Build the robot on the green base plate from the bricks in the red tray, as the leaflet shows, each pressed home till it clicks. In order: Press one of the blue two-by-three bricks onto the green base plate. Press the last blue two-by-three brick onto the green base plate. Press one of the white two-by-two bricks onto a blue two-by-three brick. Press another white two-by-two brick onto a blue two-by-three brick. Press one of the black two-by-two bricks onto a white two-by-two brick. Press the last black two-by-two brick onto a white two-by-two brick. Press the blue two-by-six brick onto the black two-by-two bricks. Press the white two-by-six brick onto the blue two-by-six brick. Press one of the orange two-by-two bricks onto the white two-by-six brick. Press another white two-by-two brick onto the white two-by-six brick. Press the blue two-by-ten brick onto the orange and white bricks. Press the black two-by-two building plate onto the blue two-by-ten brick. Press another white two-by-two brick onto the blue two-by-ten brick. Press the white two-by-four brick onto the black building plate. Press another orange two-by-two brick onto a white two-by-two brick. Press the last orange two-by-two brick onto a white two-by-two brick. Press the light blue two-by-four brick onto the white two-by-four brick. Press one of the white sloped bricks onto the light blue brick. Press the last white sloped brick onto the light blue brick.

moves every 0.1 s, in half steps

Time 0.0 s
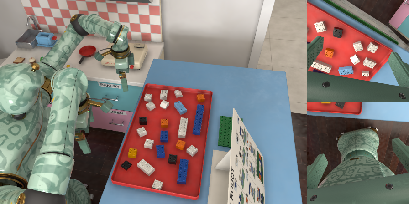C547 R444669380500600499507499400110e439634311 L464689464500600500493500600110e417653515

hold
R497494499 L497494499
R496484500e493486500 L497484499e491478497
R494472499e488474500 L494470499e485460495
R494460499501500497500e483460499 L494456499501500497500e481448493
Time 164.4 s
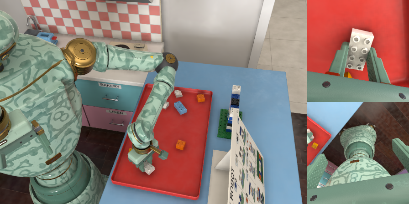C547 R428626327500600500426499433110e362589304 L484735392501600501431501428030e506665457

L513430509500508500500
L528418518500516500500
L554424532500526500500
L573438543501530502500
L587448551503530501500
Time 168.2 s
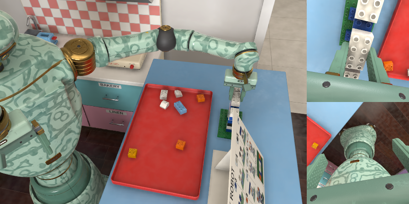C547 R428625327500600500426499433110e362589304 L573701444500600500403500524030e506645470

L500500500
L502500503
L499500503
L497504499
L497512499
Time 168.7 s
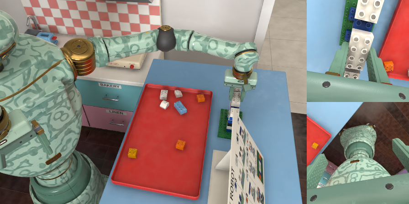C547 R428625327500600500426499433110e362588304 L573701444501600500403501524030e506645470

L497522499e500500500
L497522499
hold
L500510500
L500502500
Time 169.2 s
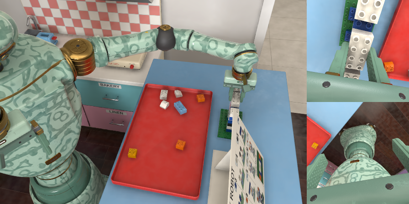C547 R428626327500600500426499433110e362589304 L573702444501600500403501524030e506644470

hold
hold
hold
L499502498498500501514
hold
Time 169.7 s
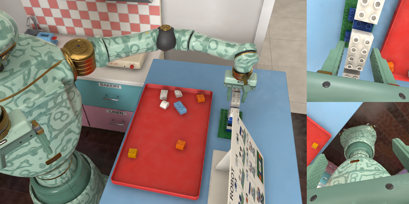C547 R428625327500600500426499433110e362589304 L573702443500600500403500524044e506644470

L500500500
hold
L496488500
L494470499
L481452493
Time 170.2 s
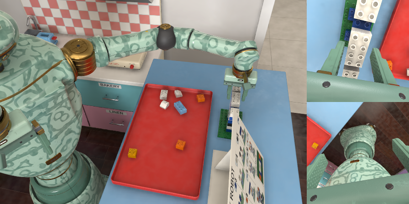C547 R428625327500600500426499433110e362589304 L573698443500600500403500524044e506643471

L459446481500502500500
L436458470502504499500
L417482461500506500500
L409508454499508503500
L409530454499506503500
